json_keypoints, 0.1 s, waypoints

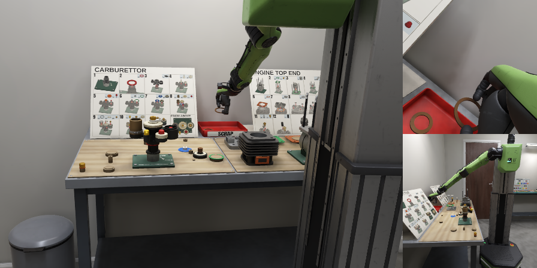R 102 -820 84, 7 -22 -97, 28 -93 23, 27, tips 16 18 107, 16 76 108, 6 44 71, -10 40 63. Base. Camera 220 719 414, -2 -96 -27, -100 1 4
{"arm": {"points": [92.6, -793.3, 200.8, 94.8, -797.7, 78.5, 108.3, -841.8, 89.6], "thumb": [16.3, 17.7, 106.8], "index": [16.1, 76.5, 107.6], "middle": [6.2, 43.9, 71.0], "ring": [-9.9, 40.2, 62.8]}, "base": [0.0, 0.0, 0.000]}

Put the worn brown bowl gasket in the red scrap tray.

{"arm": {"points": [93.3, -793.2, 185.6, 95.7, -798.5, 63.6, 108.7, -840.8, 74.1], "thumb": [16.0, 19.0, 105.8], "index": [16.0, 74.6, 107.8], "middle": [6.2, 43.9, 71.5]}}
